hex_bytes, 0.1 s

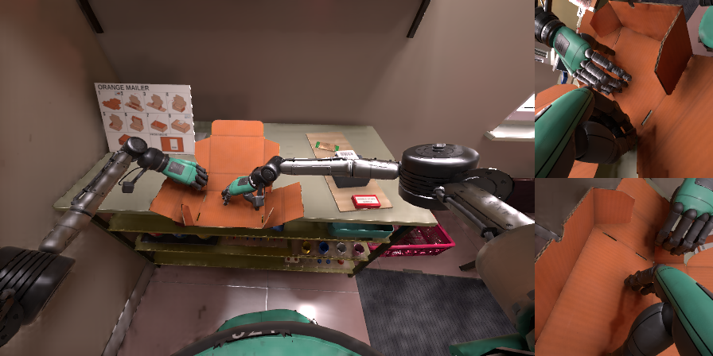R -91 534 369, -3 100 2, -98 -3 21, 96, tips 15 -11 122, 21 106 124, 4 106 125, -13 107 121, -28 105 102. L -260 498 426, 7 94 34, -97 -1 24, 0, tips 17 -43 124, 22 -57 124, 5 -56 123, -12 -68 122, -28 -70 109. Base. Head -7 44. Camera 549, 0 73 69, 100 -1 0

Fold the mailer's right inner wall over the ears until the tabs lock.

8008008008008008000008008008008008008008008008008008008008008008008027FB8027FD7FA7F4FFF800800800800800800800800800800800800800800800800800800800800
